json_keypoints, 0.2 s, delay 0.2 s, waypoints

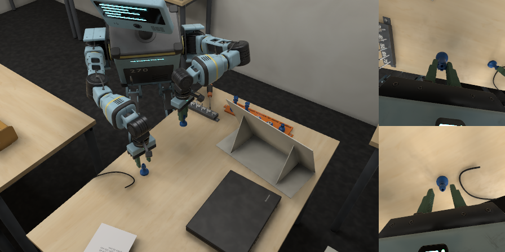R 678 -67 816, 0 -1 -100, 52 -85 0, 40. L 505 128 897, 0 0 -100, 71 -71 -1, 22. Base. Camera 1614 -23 1898, -72 12 -69, 16 99 0
{"right": {"points": [678.0, -66.4, 936.2, 661.8, -41.5, 816.1, 693.2, -92.7, 816.3]}, "left": {"points": [505.9, 127.7, 1016.6, 520.2, 113.3, 896.5, 490.7, 142.8, 896.7]}, "base": [0.0, 0.0, 0.000]}

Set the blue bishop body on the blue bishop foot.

{"right": {"points": [675.3, -70.4, 902.2, 659.1, -45.1, 782.2, 690.7, -96.3, 782.3]}, "left": {"points": [506.7, 127.2, 1015.9, 513.9, 120.2, 895.8, 498.6, 135.3, 896.0]}, "base": [0.1, -0.1, -0.001]}
